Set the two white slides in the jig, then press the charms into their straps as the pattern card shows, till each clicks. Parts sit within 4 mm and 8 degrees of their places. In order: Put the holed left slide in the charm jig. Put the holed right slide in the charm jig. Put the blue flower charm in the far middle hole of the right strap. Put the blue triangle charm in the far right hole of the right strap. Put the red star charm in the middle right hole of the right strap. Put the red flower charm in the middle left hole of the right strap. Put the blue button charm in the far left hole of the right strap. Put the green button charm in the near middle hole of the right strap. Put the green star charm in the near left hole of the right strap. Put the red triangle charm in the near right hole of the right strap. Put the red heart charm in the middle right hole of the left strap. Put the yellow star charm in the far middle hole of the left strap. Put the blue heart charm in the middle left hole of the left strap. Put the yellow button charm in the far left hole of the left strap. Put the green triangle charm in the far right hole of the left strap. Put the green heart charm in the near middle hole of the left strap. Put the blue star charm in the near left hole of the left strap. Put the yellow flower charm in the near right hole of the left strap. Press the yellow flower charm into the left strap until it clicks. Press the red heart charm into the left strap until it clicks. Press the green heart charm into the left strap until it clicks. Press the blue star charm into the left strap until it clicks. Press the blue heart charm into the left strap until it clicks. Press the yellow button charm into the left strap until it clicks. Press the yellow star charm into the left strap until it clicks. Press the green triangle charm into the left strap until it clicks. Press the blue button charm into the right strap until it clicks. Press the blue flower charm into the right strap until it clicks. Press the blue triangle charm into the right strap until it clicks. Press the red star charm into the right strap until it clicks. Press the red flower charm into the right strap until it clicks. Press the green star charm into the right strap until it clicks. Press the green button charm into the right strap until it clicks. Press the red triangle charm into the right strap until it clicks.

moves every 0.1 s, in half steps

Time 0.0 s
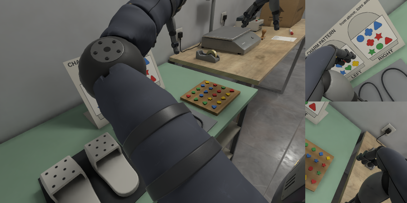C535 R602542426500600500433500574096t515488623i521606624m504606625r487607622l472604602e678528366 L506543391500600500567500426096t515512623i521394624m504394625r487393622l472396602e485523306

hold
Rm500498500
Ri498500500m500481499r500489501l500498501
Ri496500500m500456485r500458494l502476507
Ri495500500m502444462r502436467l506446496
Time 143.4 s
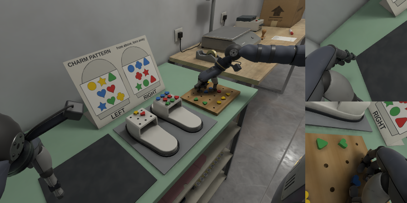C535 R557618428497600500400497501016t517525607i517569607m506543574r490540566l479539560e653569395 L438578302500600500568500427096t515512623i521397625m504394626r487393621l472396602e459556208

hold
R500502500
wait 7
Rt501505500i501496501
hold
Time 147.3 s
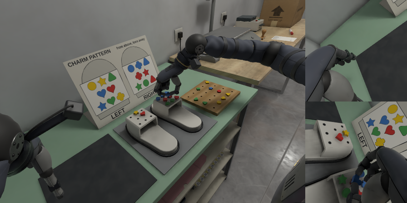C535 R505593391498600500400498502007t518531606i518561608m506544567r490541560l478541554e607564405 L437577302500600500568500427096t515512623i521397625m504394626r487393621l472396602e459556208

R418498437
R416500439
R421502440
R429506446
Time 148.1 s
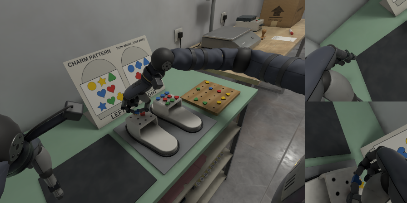C535 R477596371498600500400498502007t518531606i518561608m506544567r490541560l478541554e577564397 L437578302500600500568500427096t515512623i521397625m504394626r487393621l472396602e459556208

R499502499
hold
R500498500500502500500
hold
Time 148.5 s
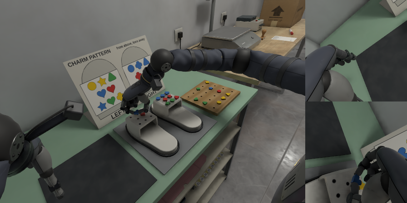C535 R477596371498600500400498502007t518531606i518561608m506544567r490541560l478541554e576564397 L438578302500600500568500427096t515512623i521397625m504394626r487393621l472396602e459556208

hold
hold
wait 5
R501512501e506498503
R500522503
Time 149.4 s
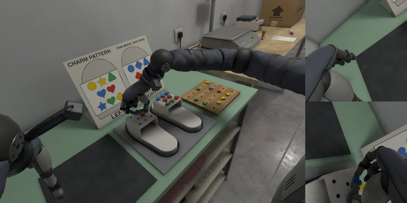C535 R477597371498600500400498503007t518531606i518561608m506544567r490541560l478541554e577564397 L437578302500600500568500427096t515512623i521397625m504394626r487393621l472396602e459556208

R500522503
R500518500
R500514500
R500514500
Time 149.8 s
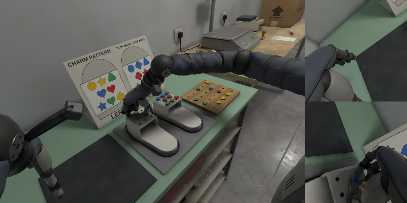C535 R477601371498600500400498503007t518531606i518561608m506544567r490541560l478541554e577566397 L437578302500600500568500427096t515512623i521397625m504394626r487393621l472396602e459556208

hold
hold
hold
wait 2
Ri500498499m500500501
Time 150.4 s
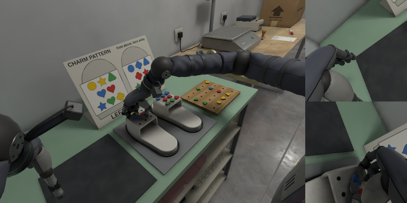C535 R477602371498600500400498503007t518531606i518561608m506544567r490541560l478541554e577566397 L437578302500600500568500427096t515512623i521397625m504394626r487393621l472396602e459556208

R500502500t500501500i500499500m500500501
Rt500498500i500501500m500500499
Rt500497500i500503500m500500499
Rt500495501i500504499
